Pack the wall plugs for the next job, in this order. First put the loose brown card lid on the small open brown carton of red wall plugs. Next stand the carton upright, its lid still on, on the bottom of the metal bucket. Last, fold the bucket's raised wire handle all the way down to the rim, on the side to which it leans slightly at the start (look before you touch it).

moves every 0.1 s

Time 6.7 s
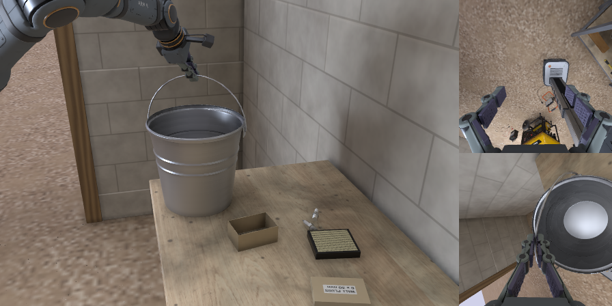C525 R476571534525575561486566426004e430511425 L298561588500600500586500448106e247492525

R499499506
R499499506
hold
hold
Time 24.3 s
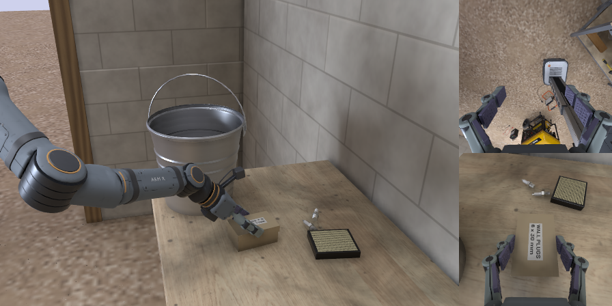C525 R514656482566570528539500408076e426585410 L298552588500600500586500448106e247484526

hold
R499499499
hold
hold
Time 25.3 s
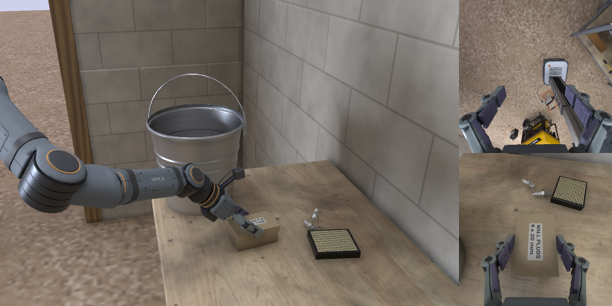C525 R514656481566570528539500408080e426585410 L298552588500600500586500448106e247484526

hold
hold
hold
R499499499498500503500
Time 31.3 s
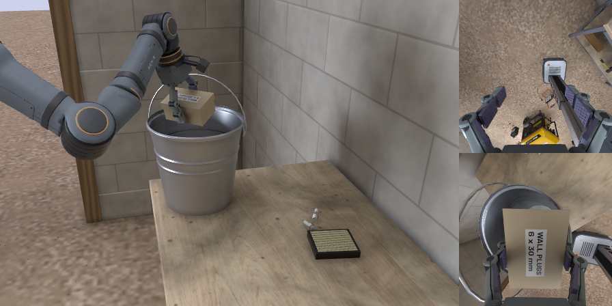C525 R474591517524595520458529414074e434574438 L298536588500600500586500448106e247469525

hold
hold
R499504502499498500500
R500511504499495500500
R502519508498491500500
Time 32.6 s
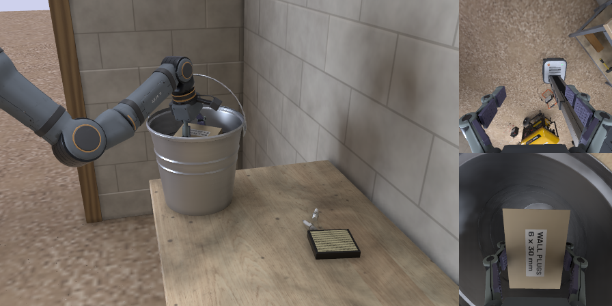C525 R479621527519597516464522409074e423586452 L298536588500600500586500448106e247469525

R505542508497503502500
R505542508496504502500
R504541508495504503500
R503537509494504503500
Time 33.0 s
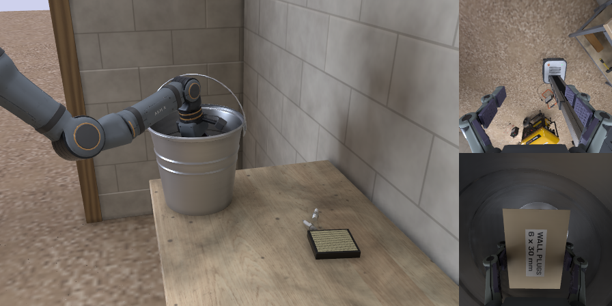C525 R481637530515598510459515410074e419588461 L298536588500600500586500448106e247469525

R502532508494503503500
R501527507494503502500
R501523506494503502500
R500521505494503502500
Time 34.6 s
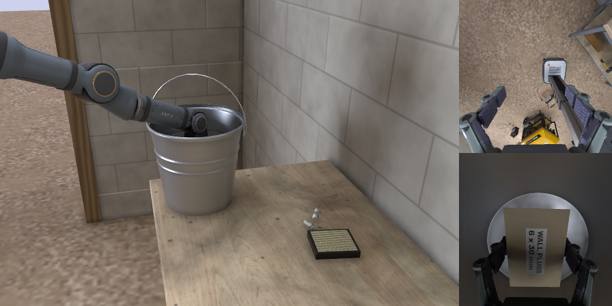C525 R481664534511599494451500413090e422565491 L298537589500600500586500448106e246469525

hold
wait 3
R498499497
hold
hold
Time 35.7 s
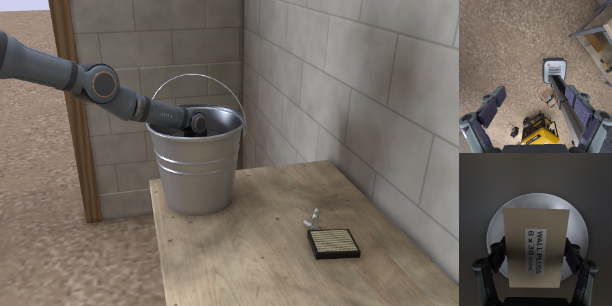C525 R481664534512599493451500413090e422566490 L298536589500600500586500448106e246468525

R499491498500500501500e496518490
R500484498500499502500e494526484
R501477496
R501471496502498501500
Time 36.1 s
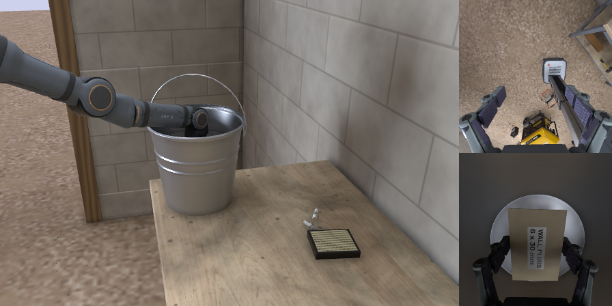C525 R481660534510599493452499412090e420574485 L298537589500600500586500448106e246469525

R501464495505497499500
R501458493508496497500
R499455490510496496500
R497454487510495495500
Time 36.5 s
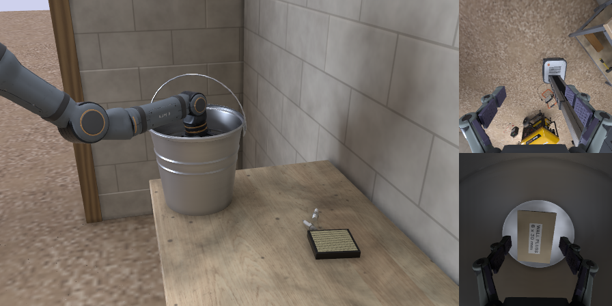C525 R482646532513599502456508411090e418585471 L298537589500600500586500448106e246468525

R496454487509495496500
R495454487508496496500
R495454489506496497500
R494454490505496498500
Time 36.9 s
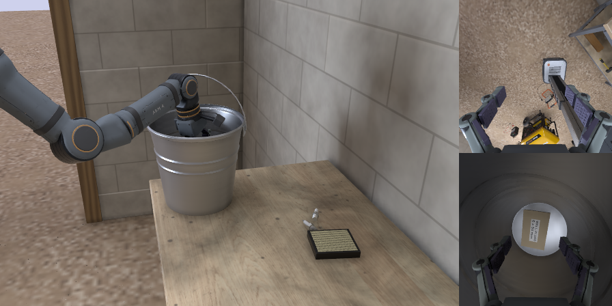C525 R480630528519597513461520410090e420588457 L298536588500600500586500448106e247468525

R494454490504496498500
R493454489503497498500
R493454489502497498500
R493454488502497499500
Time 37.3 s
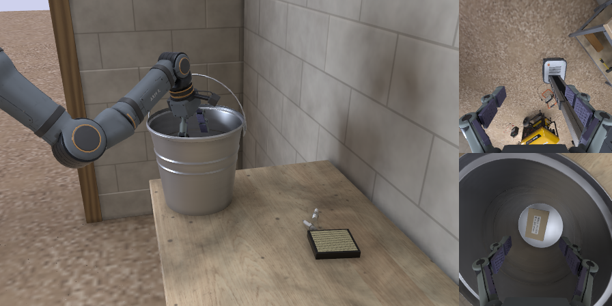C525 R478614525521596518466525409090e424585449 L298537588500600500586500448106e247468526

R493454487502497499500
R493454486502498498479
R492453486502498497500
R491451487503498496460
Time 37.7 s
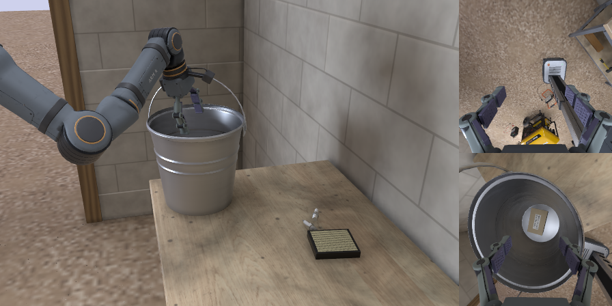C525 R475598520523595521470528409087e431579442 L298536588500600500586500448106e247468526

R491449491505497495460
R492448497506497495463
R493448506508496495500
R494450514511496495500
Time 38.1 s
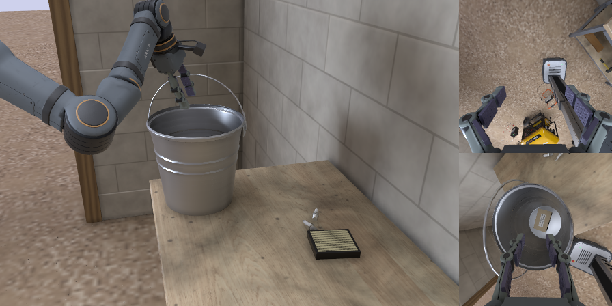C525 R472580519528591529475536410040e437569436 L298536588500600500586500448106e247468526

R496455523513495495500
R497461528514495495500
R498470527512495495500
R498479521509496496500
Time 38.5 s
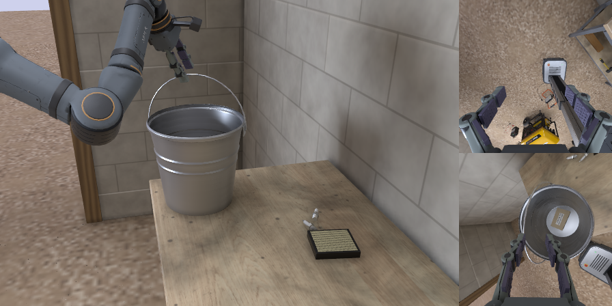C525 R471565528531584544483551416040e438568441 L298537588500600500586500448106e247468526

R499488512
R499494505503499499500
hold
hold
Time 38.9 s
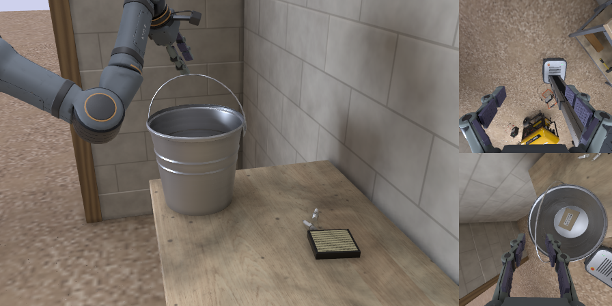C525 R471562532532581549486555418040e438569444 L298537588500600500586500448106e247468525

hold
hold
hold
R499500499
R499500499
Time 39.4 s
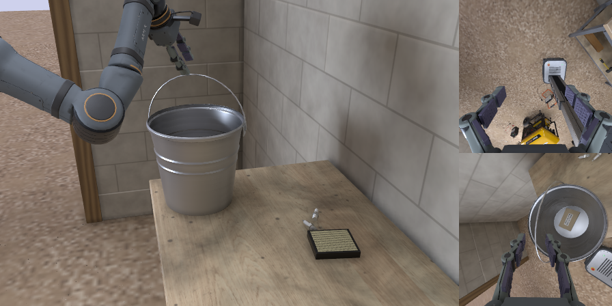C525 R471563532532581549486555418040e438569444 L298537588500600500586500448106e247468525

R499500499
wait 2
R501504502500500500497
R503509505500501500493
R505514508
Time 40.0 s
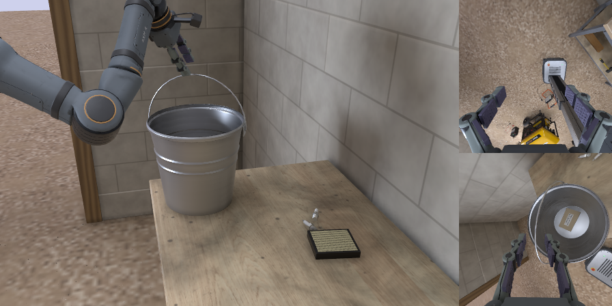C525 R472564533532581549486555418033e437570445 L298536588500600500586500448106e247468525

R506516510500501500495
R506515509500501500500
R504513507
R502507503
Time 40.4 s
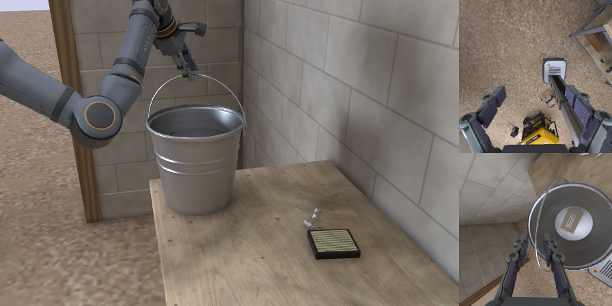C525 R474570537533581548485555418028e434574449 L298537589500600500586500448106e247468525

hold
hold
R499499499500500500472
hold
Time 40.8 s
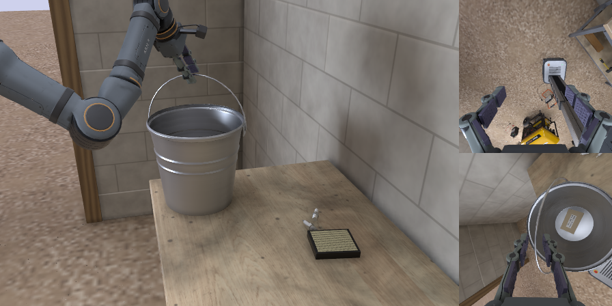C525 R475571537533581548485555418028e433575450 L298536588500600500586500448106e247468525

hold
hold
hold
hold
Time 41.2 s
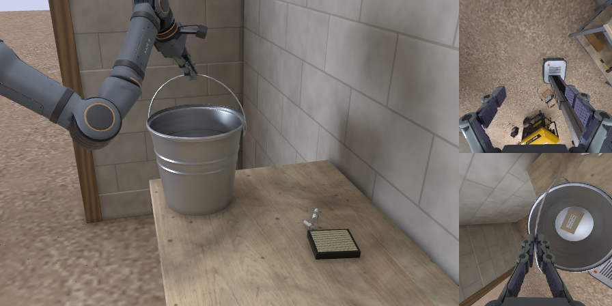C525 R475571537533581548485555418004e433575450 L298537589500600500586500448106e247468525

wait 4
R499498499
hold
hold
R501498505499501501500
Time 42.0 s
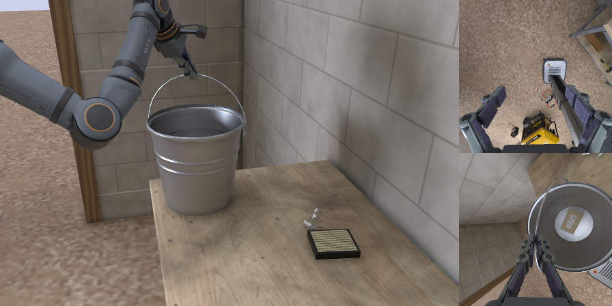C525 R475571537533581548485555418004e433575450 L298536588500600500586500448106e247468525

R503499512497501501500
R504502522495500502500
R505505528493499502500
R506509532492499502500
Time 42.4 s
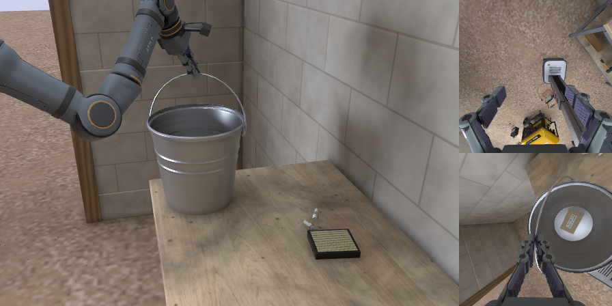C525 R477572544531585543484549414004e429576465 L298536588500600500586500448106e247468525

R505513532491500502500
R504516531491500502500
R503519529491500502500 L498499498
R502522526491500502500
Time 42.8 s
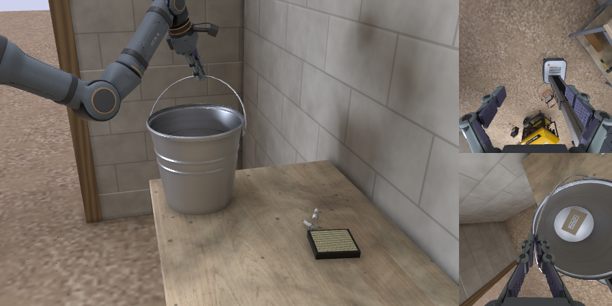C525 R479577556528590533484538409004e424572483 L298537589500600500586500448106e246468525

R502524524491500502500
R503527522490501502500
R503529520491501503500
R502528516492501502500
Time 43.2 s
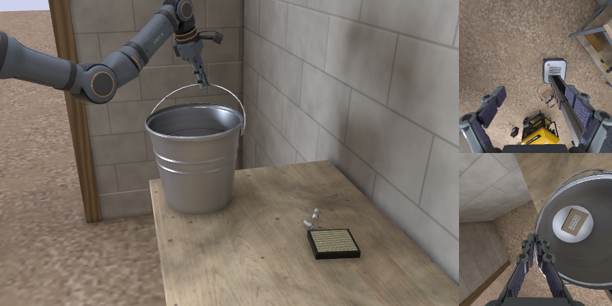C525 R481587565525594521484526405004e420565493 L298537589500600500586500448106e246468525

R501525511493501502500
R500521507494501502500
R500518505495501502500
R500516503496501501500
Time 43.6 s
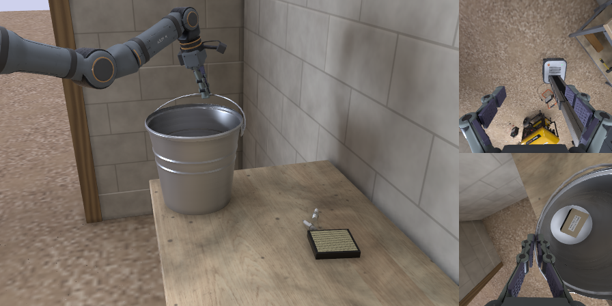C525 R482595569522597513484517403004e419557498 L298536589500600500586500448106e246468525

R500514502497501501520
R499510500
R499505499499502500500
hold
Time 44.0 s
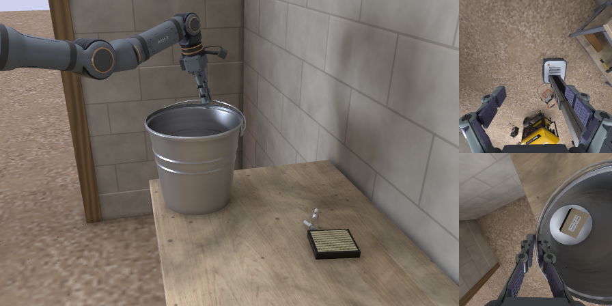C525 R482599570522597510484514402010e419553500 L298536589500600500586500448106e246468525

R499500497500501500500
hold
hold
hold
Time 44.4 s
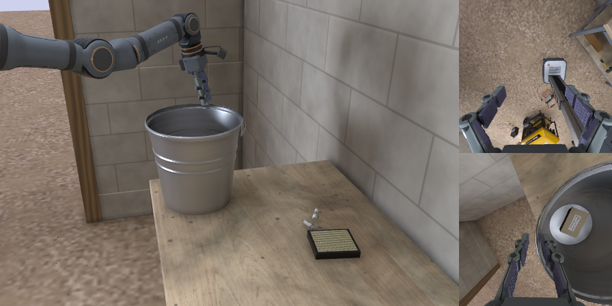C525 R482599570522597510483514402026e419553501 L298537589500600500586500448106e246468525

hold
R499499497
R499499496
hold
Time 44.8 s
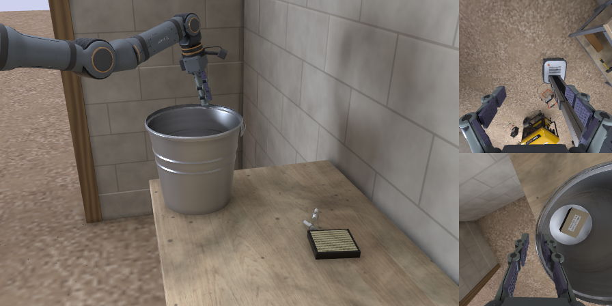C525 R482599570522597510483514402026e419553500 L298537589500600500586500448106e246468525

hold
hold
R498490498
R497480499501500500510
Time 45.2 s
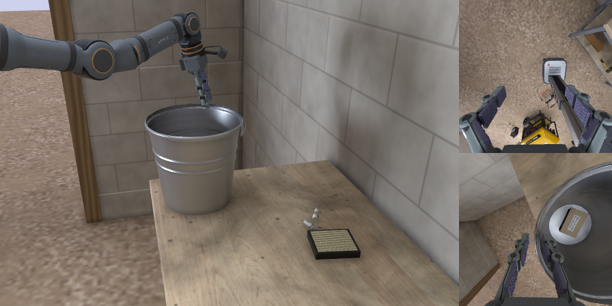C525 R482598570522597510483514402026e419554500 L298536589500600500586500448106e246468525

R497465501502499500500
R498456502503499501528
R499450503503499501500
R499451503503499502517
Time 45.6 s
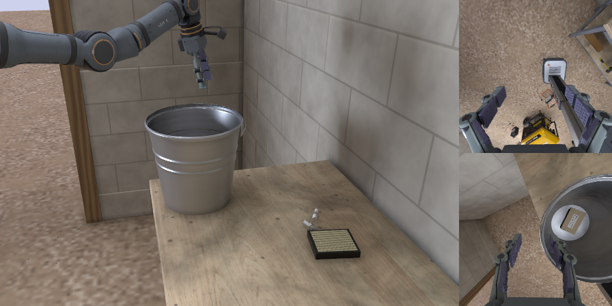C525 R482582571521597514484517403056e420549501 L298536588500600500586500448106e246468525

R498459502503498501500
R498469500502499501500
R498482499
hold
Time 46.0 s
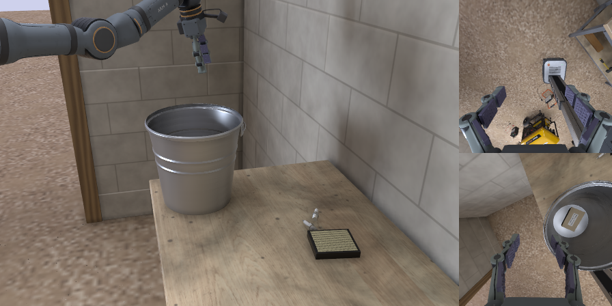C525 R481572572520597516485519403062e421542502 L298536589500600500586500448106e246468525

hold
hold
hold
hold
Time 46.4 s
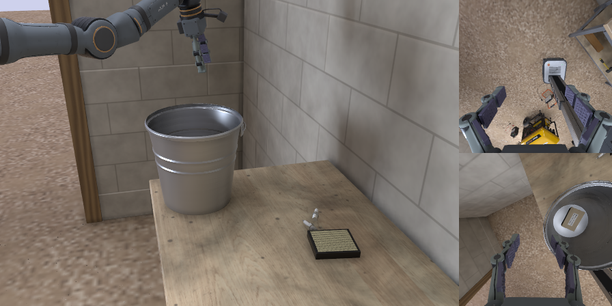C525 R481572572520597516485519403062e421542502 L298537589500600500586500448106e246468525

hold
hold
hold
hold
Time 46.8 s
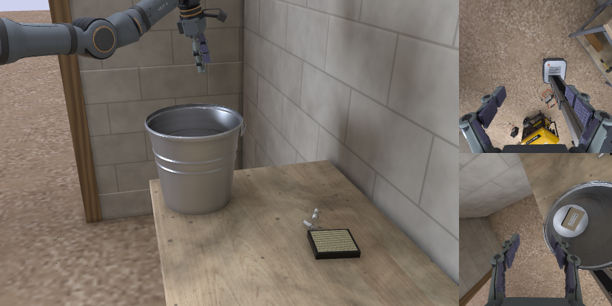C525 R481572572520597516485519403062e421542502 L298536589500600500586500448106e246468525

done
